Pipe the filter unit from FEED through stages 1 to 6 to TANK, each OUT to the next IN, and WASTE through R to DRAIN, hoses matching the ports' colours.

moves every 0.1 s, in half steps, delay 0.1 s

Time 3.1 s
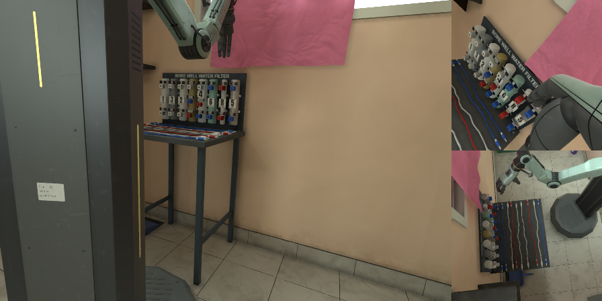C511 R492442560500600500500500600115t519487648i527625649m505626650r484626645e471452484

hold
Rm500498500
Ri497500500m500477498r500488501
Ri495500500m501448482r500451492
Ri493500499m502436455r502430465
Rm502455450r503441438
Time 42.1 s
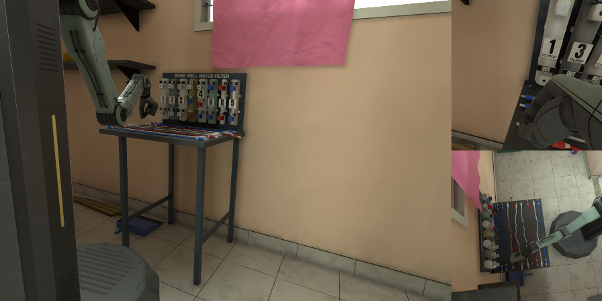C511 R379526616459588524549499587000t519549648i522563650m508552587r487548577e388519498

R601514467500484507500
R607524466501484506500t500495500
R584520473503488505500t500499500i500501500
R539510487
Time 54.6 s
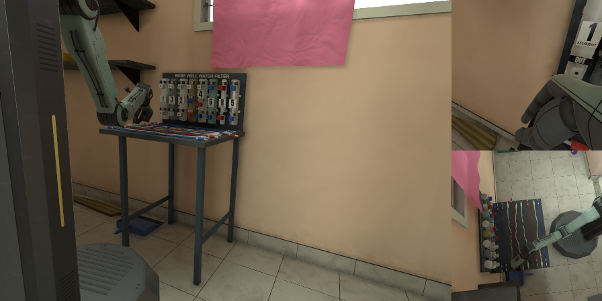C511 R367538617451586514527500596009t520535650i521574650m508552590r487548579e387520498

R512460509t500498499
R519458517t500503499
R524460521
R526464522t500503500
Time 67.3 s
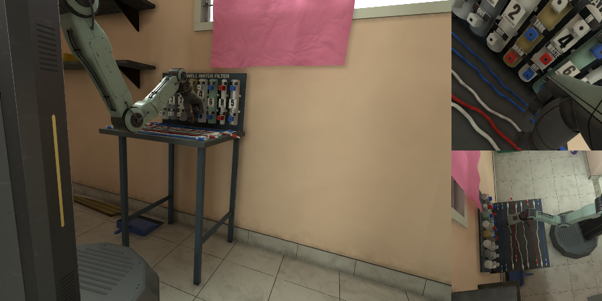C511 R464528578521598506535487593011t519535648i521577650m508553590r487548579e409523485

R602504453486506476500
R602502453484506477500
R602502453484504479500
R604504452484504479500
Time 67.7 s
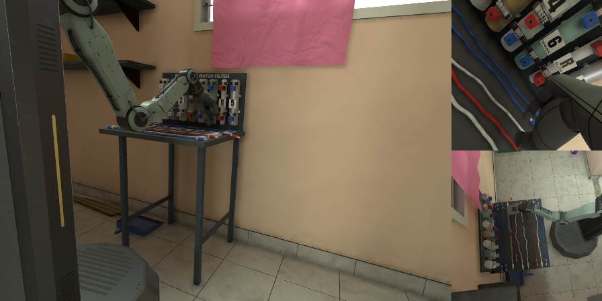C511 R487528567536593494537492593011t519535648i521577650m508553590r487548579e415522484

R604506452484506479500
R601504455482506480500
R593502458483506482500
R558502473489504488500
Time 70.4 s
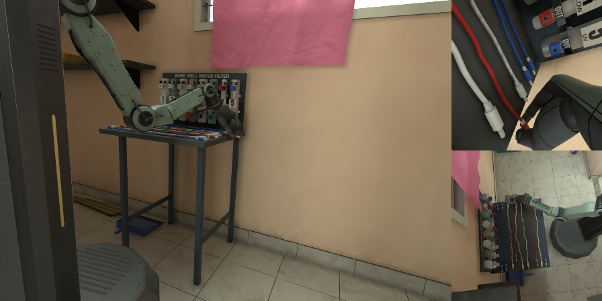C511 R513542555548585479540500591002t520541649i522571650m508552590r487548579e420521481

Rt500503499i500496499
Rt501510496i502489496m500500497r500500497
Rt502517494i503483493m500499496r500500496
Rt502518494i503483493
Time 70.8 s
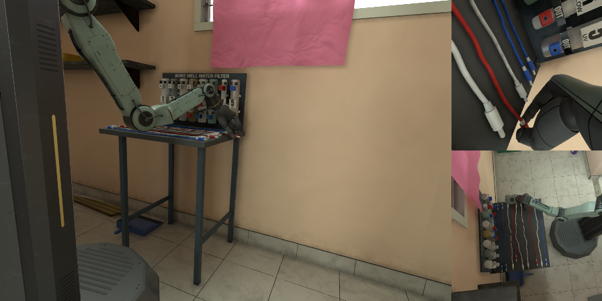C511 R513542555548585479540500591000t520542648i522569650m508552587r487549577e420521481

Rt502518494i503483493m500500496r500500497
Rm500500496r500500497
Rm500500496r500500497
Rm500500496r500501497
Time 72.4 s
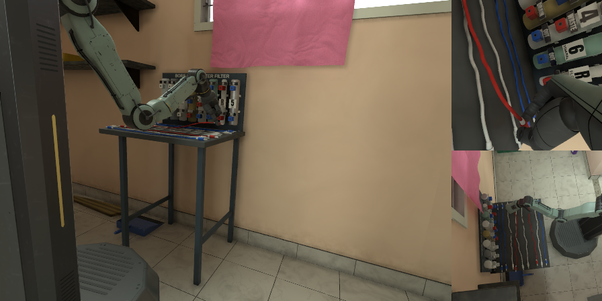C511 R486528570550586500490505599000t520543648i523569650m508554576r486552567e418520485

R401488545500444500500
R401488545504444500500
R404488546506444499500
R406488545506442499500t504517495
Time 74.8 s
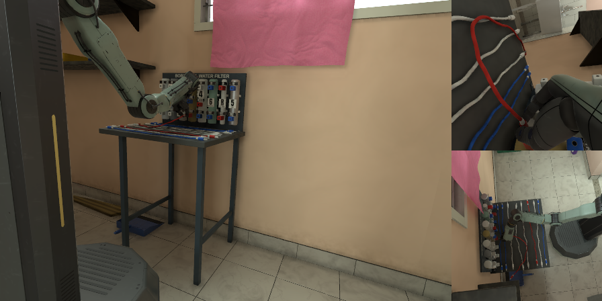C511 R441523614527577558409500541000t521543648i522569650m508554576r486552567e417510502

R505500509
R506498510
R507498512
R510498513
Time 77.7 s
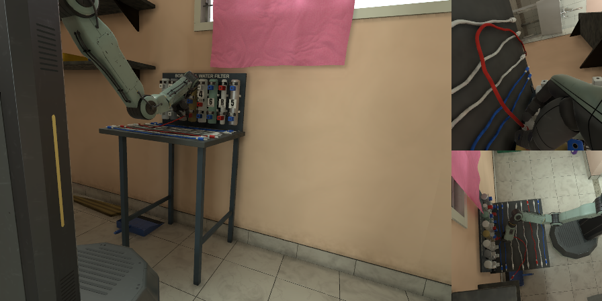C511 R440524612526577559409500541007t520537649i521575651m508552588r486548579e416511501

Ri500494500
Rt500505500i501493500
Rt500504500i501493500
R501500502t500504500i501493500
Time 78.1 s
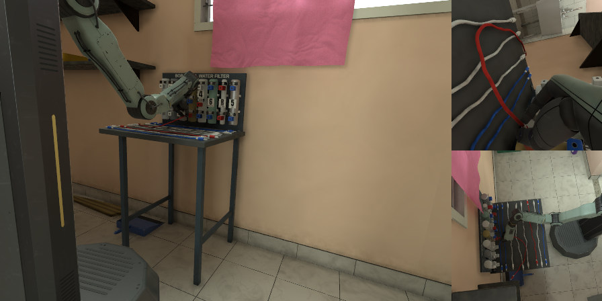C511 R440523612526577559409500541000t519542649i522568651m508552589r486548580e416511501

Rt500501500i501496499
R502500503t501515495i503483494m500500498r500500498
R503500505t503527490i505472488m500500496r500500496
R504498507t504534486i507465483
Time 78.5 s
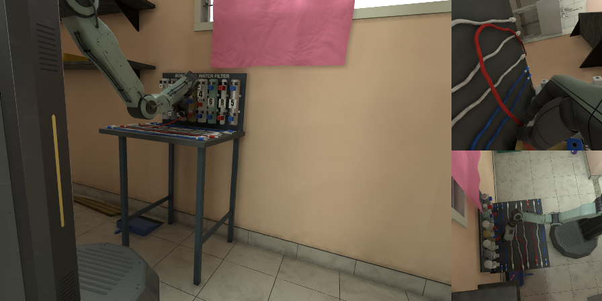C511 R440523612526577559409500540000t520544649i522565651m508552587r486549578e416511502

R506498510i506466483m500500496r500500496
R507498517m500500496r500500497
R509498520m500500496r500500497
R511496524t503533485i506466483m500500496r500501497
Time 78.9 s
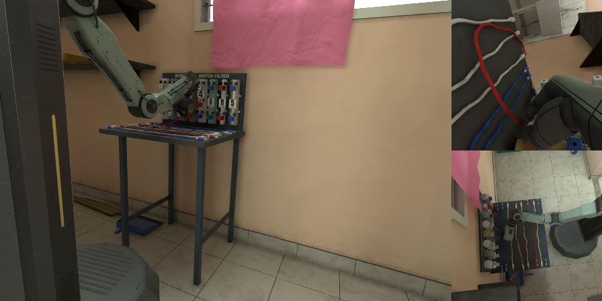C511 R440523613526577558408500540000t521544649i523565651m508553582r487549573e417510503

R512496525
R512496525m500500496r500501497
hold
Rm500501497r500501497
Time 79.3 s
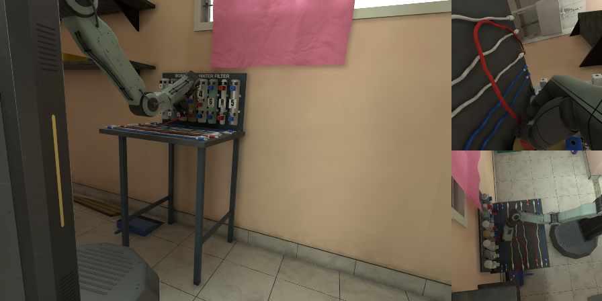C511 R441523615525578558408500540000t522545649i523565651m508553577r486550570e418509504

hold
hold
R508502509
R503504501
R502504496
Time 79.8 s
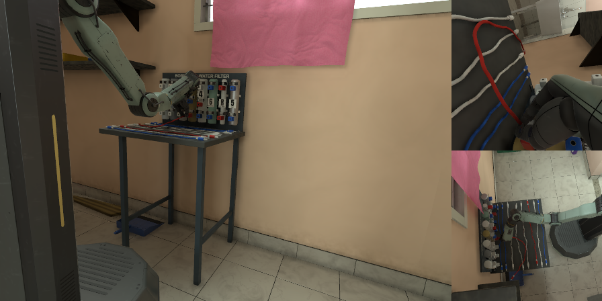C511 R440523614526577559408500540000t522545649i522565651m508554576r486551568e417509503

R500502493
R500502496
hold
hold
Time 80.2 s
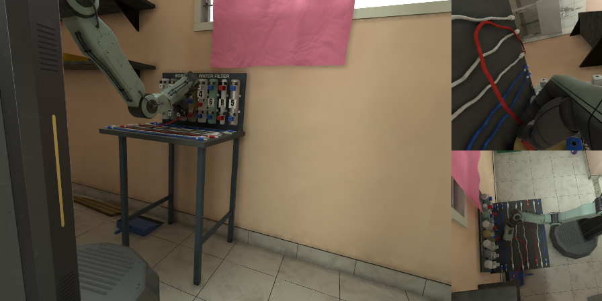C511 R440523614526576559409500540000t520545648i522566651m508554576r486551568e417510503

hold
R500500496t503531486r500501500
Rt502522491i505475489m500500503r500500502
R499500494t500504498i501496497m500499507r500499506
R498498492t500491500i499510499m500499511r500496509
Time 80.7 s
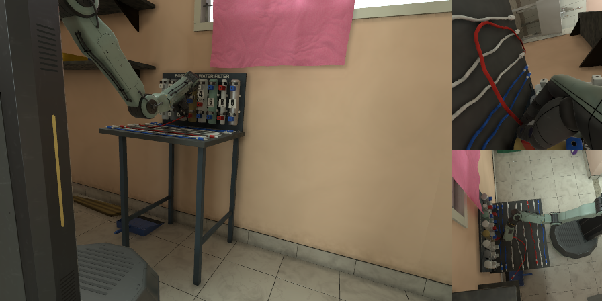C511 R440523614526576559409500541000t520545648i522566651m508553578r486551569e417510502

R495492487t500489500i499512499m500499509r500497508
R492482482t501489501i499513500m500500506r500499506
R488466472t500495500i499506500
R481448463t500499500i500501500r500501502
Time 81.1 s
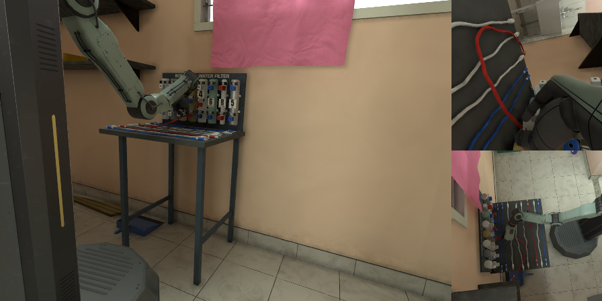C511 R439520610526576559409500541012t520534649i521579650m508552589r487548579e416512501

R466428462496508505500
R450414469490520510500i500499500
R434408478488534516500t500501500
R425408486489542520500
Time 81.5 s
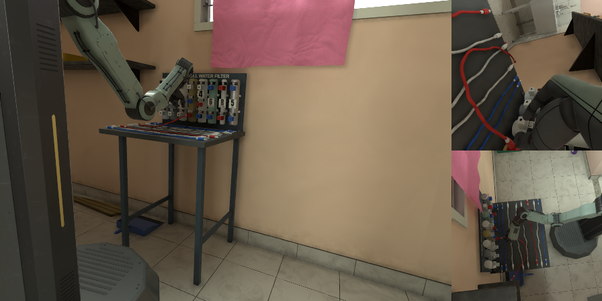C511 R431504603528580553413497550012t520534648i521578650m508552589r487548580e413511503

R422408489489546525500
R423410491493550527500
R427418494497550532500
R433430495501548534500
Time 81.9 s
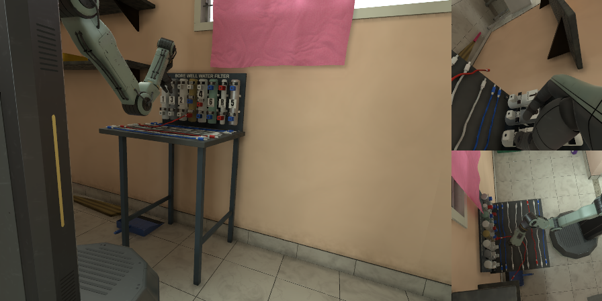C511 R414485600528588537438487578011t520535648i521578650m508552589r487548580e405506512

R439446498500548537500
R444460502499546538500
R448476509499546538500
R451488512499546538500
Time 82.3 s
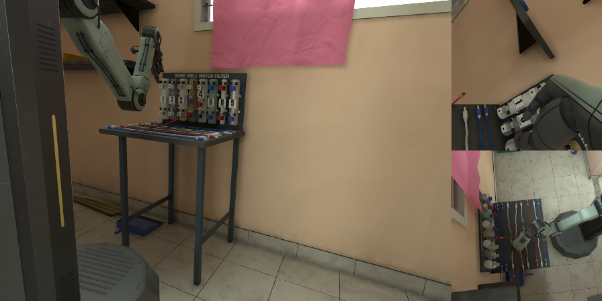C511 R400474599514595529475475594011t520535648i521578650m508552589r487548580e396503517

R453502515496544537500
R455514519495544535500
R457526525493546536500
R457540529492548535500
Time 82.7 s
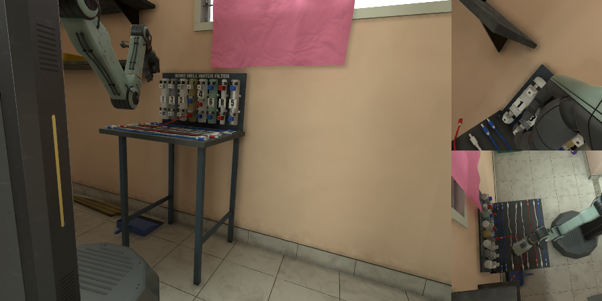C511 R389476603496597524516477596011t520535648i521578650m508552589r487548580e388503518

R457556534492550530500
R456572539490550527500
R456586544490552522500
R456596548489552518500
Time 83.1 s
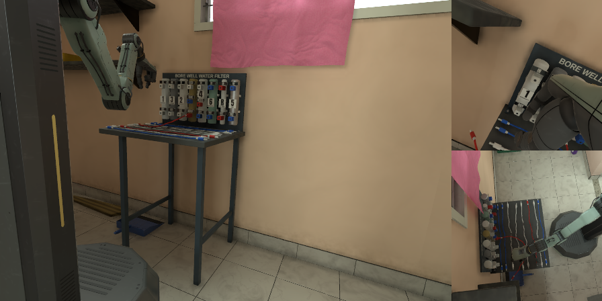C511 R379489611483596521555492583011t520535648i521578650m508552589r486548580e379504517

R456600551491550512500
R455600549495548507500
R459594545499544503500
R461584541502538499500
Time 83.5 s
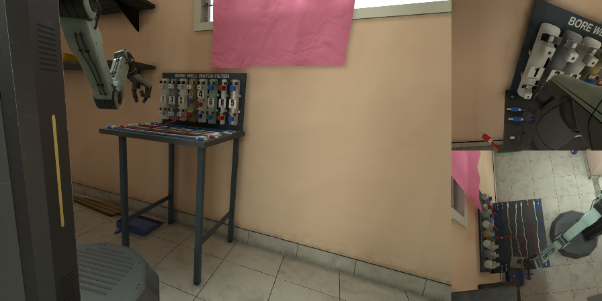C511 R370511622482596522582502558011t520535648i521578650m508552589r486548580e370503517

R466570533502532496500
R480540518502518496500
hold
R502500499
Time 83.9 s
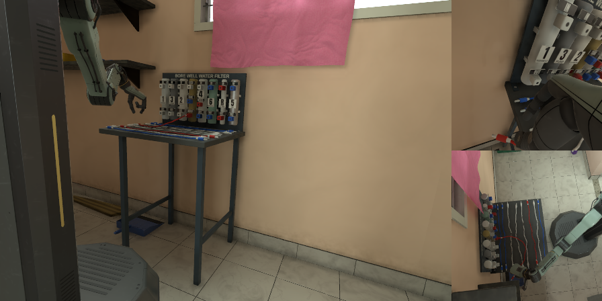C511 R364523628489596526591500541011t520535648i521578650m508552589r486548580e365500519

hold
R499506503
R497518506497500499500
R496532509495500499500
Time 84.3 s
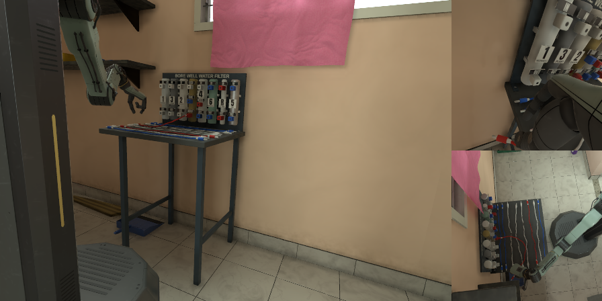C511 R364524628489596526591500541011t520535648i521578650m508552589r487548580e365500519

R494546513494498497500
R493554516493498495500
R493556516491498496500
R493552516492498498500
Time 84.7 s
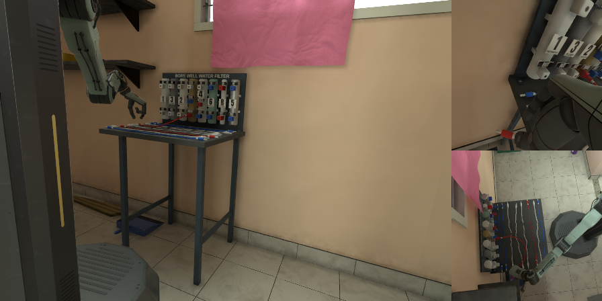C511 R363534631491598520591500542011t520535648i521578650m508552589r487548580e364496522

R494542510496500498500
R497534506499500498500
R498530504
R499522505
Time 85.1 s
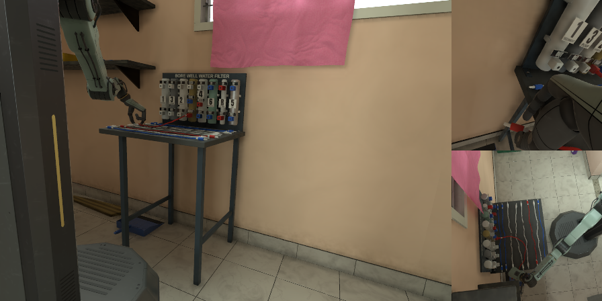C511 R362544633492598516590500543011t520535648i521578650m508552589r486548580e363494524

R499510503
hold
hold
hold
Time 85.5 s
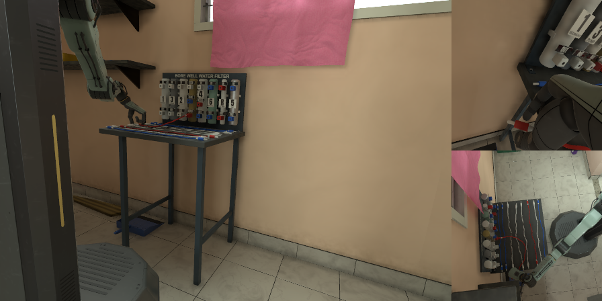C511 R362546633492598517590500543011t520535648i521578650m508552589r486548580e363494524

R500500500t500501500i500499500
Rt500504500i500496500
hold
Rt500504500i500496500
Rt499503500i500496500
Rt499503500i500496500
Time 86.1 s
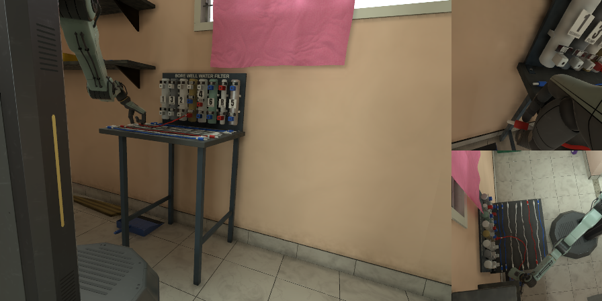C511 R362546633492598517590500543005t520539648i521574650m508552589r487548580e363494524

Rt500503500i501496500
Rt500504500i500495500
Rt501504499i501496499r500500499
Rt501511496i502489496m500500497r500500497
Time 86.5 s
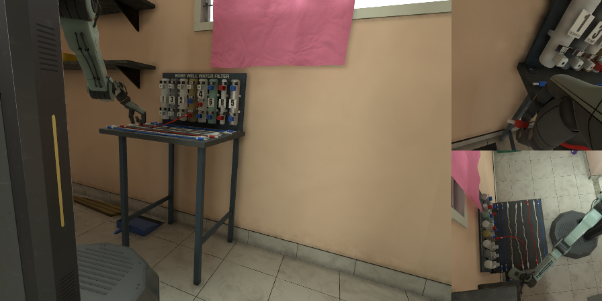C511 R362546633492598517590500543001t519541649i521571651m508552589r486548580e363494524

Rt502518494i503483493m500500496r500500496
Rt502518494
Rt502518494i502483494m500500496r500500497
Ri503484494m500500496r500500497
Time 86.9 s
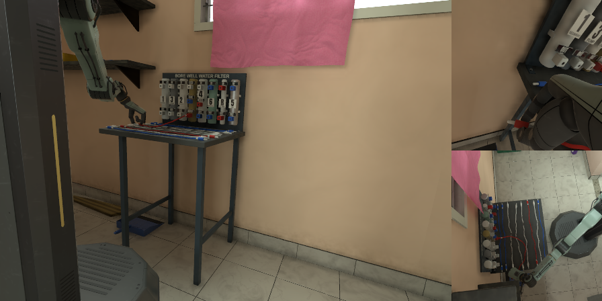C511 R362546633492598517590500543000t519542648i522569650m508553585r487548576e363494524

Rt503518494m500500496r500500497
Rm500500496r500501497
Rm500500496r500501497
R502494499503504501500
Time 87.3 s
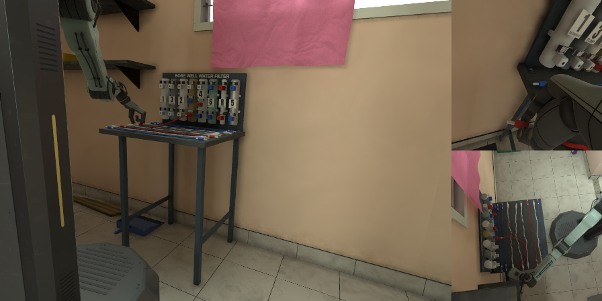C511 R362546633492598517590500543000t519542648i522569650m508553580r486549572e363494524

R504472495507514500500m500501497r500501497
R515452489512526500500
R542442476514534501500
R572448461515536503500m500500499r500501498
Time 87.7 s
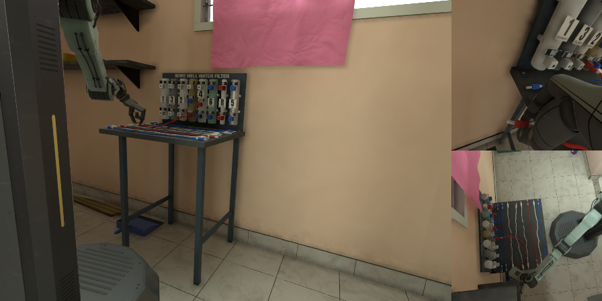C511 R365538632495597524595498530000t519542648i522569650m508554577r486550569e363496522

R595466452511528503500
R607482450508520502500
R612488447505518501500
R612490447505518501500
